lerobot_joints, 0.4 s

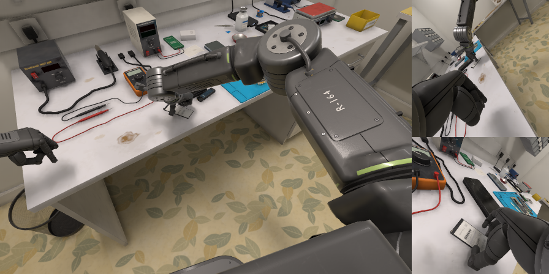R joints 96 11 -120 76 65 -72 120, 629 -73 13, 7 8 -99, 74 -68 0, 26, tips 13 13 91, 13 66 92, 5 37 62, -8 34 55, -18 33 50. L joints 86 77 -94 109 119 -47 -47, 470 260 83, 6 -14 -99, -42 90 -15, 0, tips 17 -37 67, 15 -40 105, 5 -36 62, -8 -34 55, -18 -32 50. Torso joints 590. Base. Head -17 52. Camera 125 -20 493, 58 -18 -79, -29 -96 0
{"right_j1.pos": 96.4, "right_j2.pos": 11.5, "right_j3.pos": -120.0, "right_j4.pos": 76.1, "right_j5.pos": 64.6, "right_j6.pos": -71.9, "right_j7.pos": 119.7, "right_grip.pos": 32, "right_thumb_x.pos": 12.9, "right_thumb_y.pos": 12.9, "right_thumb_z.pos": 90.9, "right_index_x.pos": 13.2, "right_index_y.pos": 65.9, "right_index_z.pos": 91.5, "right_middle_x.pos": 5.5, "right_middle_y.pos": 36.5, "right_middle_z.pos": 62.2, "right_ring_x.pos": -8.4, "right_ring_y.pos": 33.7, "right_ring_z.pos": 55.0, "right_little_x.pos": -17.9, "right_little_y.pos": 32.7, "right_little_z.pos": 49.8, "left_j1.pos": 86.0, "left_j2.pos": 77.1, "left_j3.pos": -93.8, "left_j4.pos": 108.8, "left_j5.pos": 118.7, "left_j6.pos": -47.1, "left_j7.pos": -47.5, "left_grip.pos": 0, "left_thumb_x.pos": 17.3, "left_thumb_y.pos": -36.9, "left_thumb_z.pos": 67.4, "left_index_x.pos": 14.6, "left_index_y.pos": -40.0, "left_index_z.pos": 104.6, "left_middle_x.pos": 5.1, "left_middle_y.pos": -36.2, "left_middle_z.pos": 62.4, "left_ring_x.pos": -8.0, "left_ring_y.pos": -33.6, "left_ring_z.pos": 55.3, "left_little_x.pos": -18.2, "left_little_y.pos": -32.2, "left_little_z.pos": 50.3, "t1.pos": 590.4, "forward.pos": 0.0, "left.pos": 0.0, "turn_left.pos": 0.0, "pan.pos": -16.8, "tilt.pos": 52.2}

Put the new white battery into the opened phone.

{"right_j1.pos": 95.3, "right_j2.pos": 11.3, "right_j3.pos": -120.4, "right_j4.pos": 75.6, "right_j5.pos": 63.8, "right_j6.pos": -71.3, "right_j7.pos": 120.2, "right_grip.pos": 34, "right_thumb_x.pos": 12.9, "right_thumb_y.pos": 11.8, "right_thumb_z.pos": 91.1, "right_index_x.pos": 13.1, "right_index_y.pos": 67.2, "right_index_z.pos": 91.8, "right_middle_x.pos": 5.5, "right_middle_y.pos": 36.6, "right_middle_z.pos": 62.7, "right_ring_x.pos": -8.5, "right_ring_y.pos": 33.8, "right_ring_z.pos": 55.3, "right_little_x.pos": -17.8, "right_little_y.pos": 32.7, "right_little_z.pos": 50.2, "left_j1.pos": 86.0, "left_j2.pos": 77.1, "left_j3.pos": -93.8, "left_j4.pos": 108.8, "left_j5.pos": 118.7, "left_j6.pos": -47.1, "left_j7.pos": -47.5, "left_grip.pos": 0, "left_thumb_x.pos": 17.3, "left_thumb_y.pos": -37.0, "left_thumb_z.pos": 67.1, "left_index_x.pos": 14.3, "left_index_y.pos": -39.4, "left_index_z.pos": 104.0, "left_middle_x.pos": 5.1, "left_middle_y.pos": -36.2, "left_middle_z.pos": 62.4, "left_ring_x.pos": -8.0, "left_ring_y.pos": -33.6, "left_ring_z.pos": 55.2, "left_little_x.pos": -18.7, "left_little_y.pos": -32.3, "left_little_z.pos": 51.2, "t1.pos": 590.4, "forward.pos": 0.0, "left.pos": 0.1, "turn_left.pos": 0.0, "pan.pos": -17.0, "tilt.pos": 52.1}
